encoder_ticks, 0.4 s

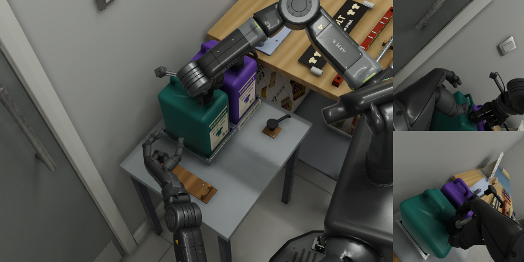R joints 127 23 -129 89 93 -93 139, 555 -230 270, 2 1 -100, 12 -99 -1, 57, tips 15 10 125, 24 83 126, 6 82 125, -10 40 62, -22 39 56. L joints 51 35 -52 108 24 -18 120, 561 -13 330, 13 -99 0, -99 -13 0, 50, tips 15 -14 124, 24 -79 126, 6 -80 126, -10 -40 66, -21 -39 60. Torso joints 191. Base. Camera 127 541 1397, 29 -47 -83, -91 -41 -8
3490,2309,584,3055,3104,990,3630,57,15,10,125,24,83,126,6,82,125,-10,40,62,-22,39,56,2626,2446,1461,3279,2320,1840,3412,50,15,-14,124,24,-79,126,6,-80,126,-10,-40,66,-21,-39,60,191,0,0,2048

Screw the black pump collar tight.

3505,2512,631,3277,2819,1226,3198,58,15,10,125,24,83,126,6,83,125,-10,40,66,-21,38,58,2627,2446,1461,3279,2320,1840,3413,50,15,-14,124,24,-79,126,6,-79,125,-10,-40,66,-21,-39,60,191,0,0,2048
